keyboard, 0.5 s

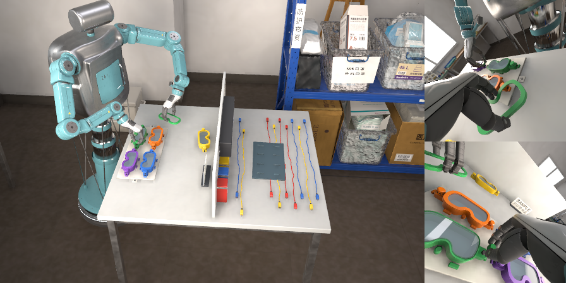R -402 1423 1906, 1 100 0, 95 -1 -30, 11, tips 15 32 125, 21 57 126, 4 60 125. L -241 1406 2119, 0 100 0, 59 0 81, 53, tips 15 -11 125, 20 -80 125, 5 -79 126. Base. Camera 1483, 0 60 80, 100 -1 0

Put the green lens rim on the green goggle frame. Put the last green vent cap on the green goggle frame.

R> f3 x11 L> a54 r12 s24 e42 x15
